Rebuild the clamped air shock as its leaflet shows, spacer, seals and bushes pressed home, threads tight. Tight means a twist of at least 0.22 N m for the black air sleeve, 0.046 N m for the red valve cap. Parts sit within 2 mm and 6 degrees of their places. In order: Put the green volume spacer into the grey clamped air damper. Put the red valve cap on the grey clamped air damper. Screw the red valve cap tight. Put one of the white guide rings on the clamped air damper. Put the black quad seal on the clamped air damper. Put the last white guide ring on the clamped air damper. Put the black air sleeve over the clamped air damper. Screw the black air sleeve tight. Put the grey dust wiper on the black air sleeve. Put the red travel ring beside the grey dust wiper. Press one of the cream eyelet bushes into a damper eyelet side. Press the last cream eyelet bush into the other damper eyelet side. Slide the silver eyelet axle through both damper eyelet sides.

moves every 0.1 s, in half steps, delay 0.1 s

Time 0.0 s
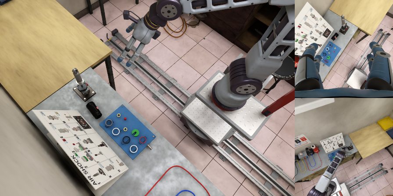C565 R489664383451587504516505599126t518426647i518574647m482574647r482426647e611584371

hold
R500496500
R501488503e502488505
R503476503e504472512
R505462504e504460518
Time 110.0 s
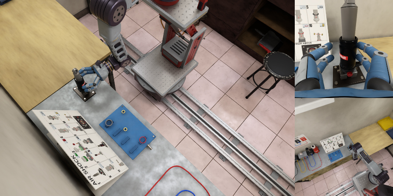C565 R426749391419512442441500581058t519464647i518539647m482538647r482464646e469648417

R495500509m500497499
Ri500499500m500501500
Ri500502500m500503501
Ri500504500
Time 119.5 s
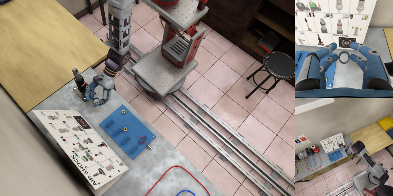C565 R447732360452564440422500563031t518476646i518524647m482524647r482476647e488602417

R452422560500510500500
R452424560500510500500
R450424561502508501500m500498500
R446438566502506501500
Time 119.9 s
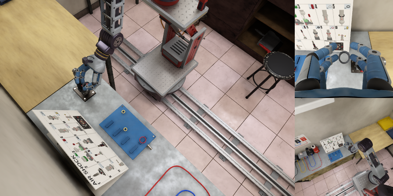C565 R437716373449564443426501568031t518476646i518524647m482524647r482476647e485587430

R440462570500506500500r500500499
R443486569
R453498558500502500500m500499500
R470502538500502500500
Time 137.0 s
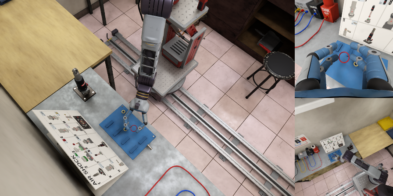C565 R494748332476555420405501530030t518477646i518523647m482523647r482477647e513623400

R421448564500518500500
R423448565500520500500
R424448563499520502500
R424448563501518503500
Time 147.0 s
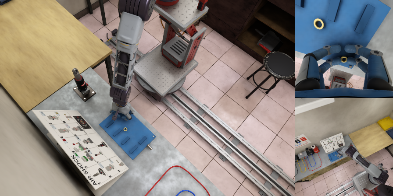C565 R480773356498600495406500535005t518487629i518508628m482514631r482485631e496629404

R500498500m500491495
R500484500
R500468500
R500454500
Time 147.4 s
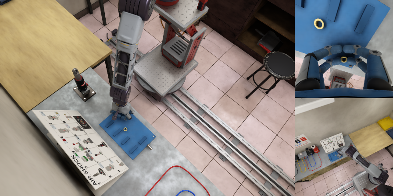C565 R480772356498600495406500534001t518489628i518506627m482514631r482485631e496628404

R500452500t500499503i500506504m500497499r500503499
R500468500
R500488500m500496499r500504499
hold
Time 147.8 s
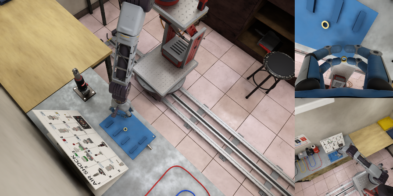C565 R480764356498600495406500534005t518488630i518510630m482514631r482485631e497620406

Rm500495498r500505498
R498498499500502500500
R492492504494508500500r500506498
R484486509487514500500m500494497
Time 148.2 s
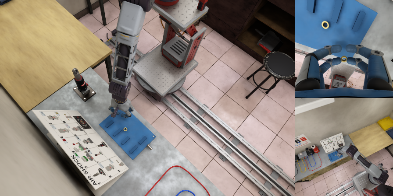C565 R479763356498600494407500536008t518488631i518512631m482514632r482486632e497620406

R477480518481522500500r500507497
R474476521476528502500m500493497
R471472524475530506500
R469472523477530511500m500492496r500508496
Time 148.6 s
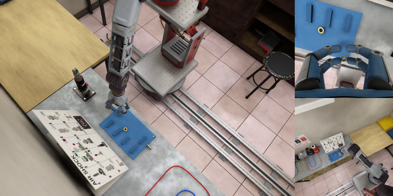C565 R474759359495598480414506550008t518488631i518512631m482514632r482486632e494613409

R469472523478530516500
R469470521479530518500r500509495
R471472524482528521500m500491495
R469472523485526526500
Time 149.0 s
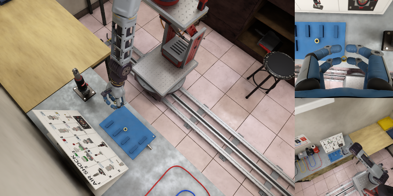C565 R467752364476591467427506568008t518488631i518512631m482514632r482486632e494605413

R471472524488524530500m500490495r500510495
R472472520489524532500m500490494r500510494
R472474520491524533500
R470474519494524536500m500489494r500511494
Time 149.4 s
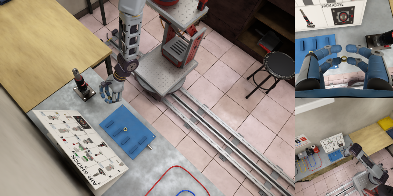C565 R460746368454582466438498579008t518488631i518512631m482514632r482486632e497603413

R470474519495524539500r500511494
R473474518497524539500m500488493r500511493
R471474517499524540500r500512493
R471474517498524542500
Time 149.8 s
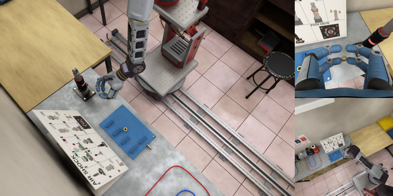C565 R453740372430566473454487588008t518488631i518512631m482514632r482486631e502606410

R471474516500526542500m500487492
R471474517500530542500r500513493
R470474515500532542500m500486492
R467476516500534542500r500513492
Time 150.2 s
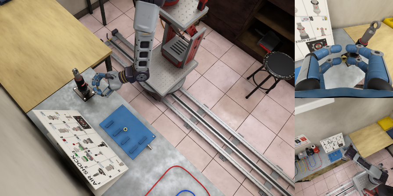C565 R445733377408538492481476595008t518488631i518512631m482514632r482486631e508617404

R468476514498540542500m500486491
R468476514498544542500m500485491r500514492
R468476514495548540500
R465474516493552538500m500485490
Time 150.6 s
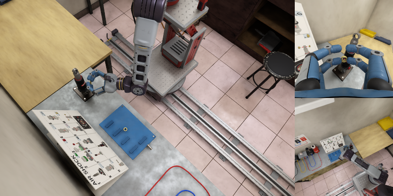C565 R439727381402514517513476596008t518488631i518512631m482514632r482486631e507627401

R465474516489556532500m500484490r500515491
R463474517488558530500
R463472515485554525500m500484489
R465474516485546518500m500483489r500516491
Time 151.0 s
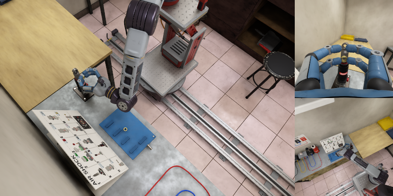C565 R432722385416496554554490584008t518488631i518512631m482514632r482486631e501643400

R472476514490532511500
R477482511494516504500r500516490
R487490506497506501500m500482488
Rr500517490
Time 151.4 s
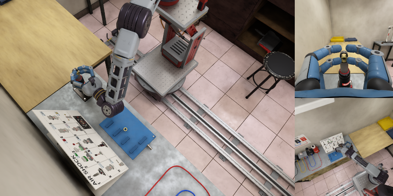C565 R427717388429495570570500571008t518488631i518512631m482514632r482486631e494649402

hold
Rm500481487
Rr500518489
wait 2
R499500502499500502500m500480486
R496500505501502503500r500519489
R494502504501504503500r500519488
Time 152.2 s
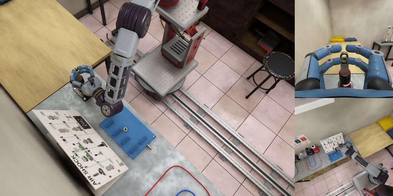C565 R427717388429495570570500571008t518488631i518512631m482514632r482486631e494649403

R495502502m500479485
R497500503r500520488
R497500503
R497502503m500478484r500520487
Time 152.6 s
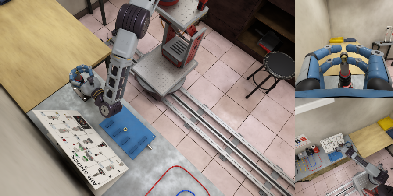C565 R426717389430494571571501570008t518488631i518512631m482514631r482486631e493650403

R497502503
R497500503r500521487
R497500503m500478484
R497500503m500477484
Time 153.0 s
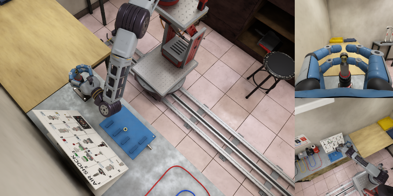C565 R426717390430494571571501570008t518488631i518512631m482514631r482486631e492650403

R496500505r500522486
Rm500477483
R500500500
Rm500476483
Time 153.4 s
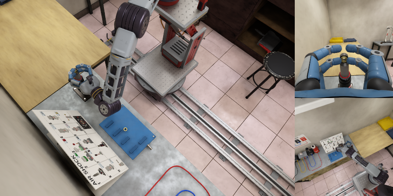C565 R425717390430494571571501570008t518488631i518512631m482514631r482486631e492649403

Rr500523485
hold
Rm500476482
Rm500475482
Rt500498500i500502500m500477483r500522485
Rt500494500i500505500m500480484r500518486
Ri500506500m500482484r500517486
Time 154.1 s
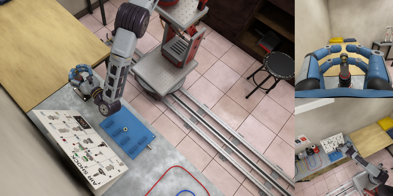C565 R425717390430494571571501570010t518487631i518513631m482514631r482486631e492650403

Rr500516486
Rm500483485r500516487
Rm500484487r500515489
hold
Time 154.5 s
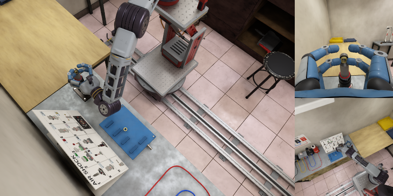C565 R425717390430494571571501570019t518482631i518518631m482514628r482485629e492650403

Rm500485489r500515490
Rm500486490r500514491
R504500495m500486491r500514492
R509500492m500487492
R509500492r500513493
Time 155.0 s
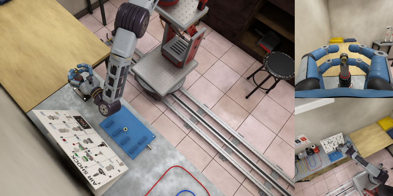C565 R425717390430494571571501570020t518482631i518518631m482514628r482485628e492650403

R503500497m500488493r500512494
Rm500488494
Rm500489495r500511495
Rm500490495
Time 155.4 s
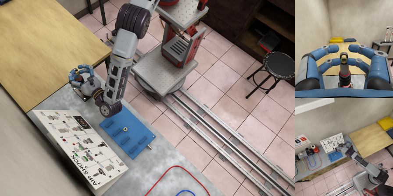C565 R427717389430494571571501570020t518482631i518518631m482514628r482485628e493650403

Rt500504500i500496500m500499501r500502501
Rt500506500i500495500m500502502r500499502
Ri500495500r500498502
Rt500501499i500498498m500498500r500503499
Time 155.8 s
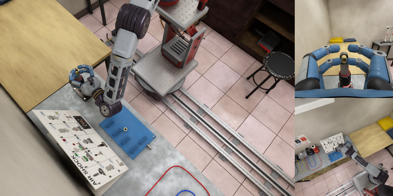C565 R427717389430494571571501570014t518486631i518516631m482515629r482485630e493650403

Rt500502498i500494497m500492498r500508497
Rt500503498i500494497m500491497r500509497
Rt500500501i500500501m500500501r500500501
Rt500501500i500498500m500499500r500501500
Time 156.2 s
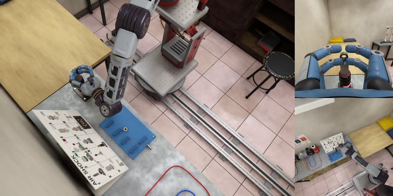C565 R427717389430494571571501570005t518489629i518510628m482510628r482491628e493650403

Rt500499501i500503502m500503502r500497502
R499500502t500499501
R496500505
R491500508m500501501
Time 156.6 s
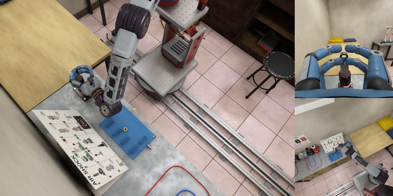C565 R427717389430494571571501570006t518489630i518511630m482511630r482489630e493650403

R488500511
R487500513
R490500511
R487500513r500499501
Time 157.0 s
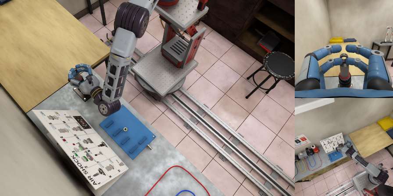C565 R425717391430494571571501570008t518488631i518512630m482511629r482489629e492649403

R487500513r500499502
Rr500498503
R493500508m500501503r500498504
R499500502m500501504
